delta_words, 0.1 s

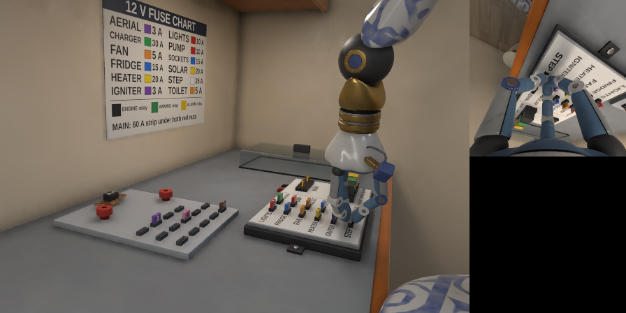R 201 208 547, 7 99 15, -91 0 41, 0, tips 0 -11 144, 2 4 144, -7 4 145. Base. Camera 254, 1 21 98, 100 -5 0

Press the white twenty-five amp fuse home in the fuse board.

R left 3 up 4 near 7 tipaway 2 tipright 1 open 47t500531475i465477455m538479457 B500500500
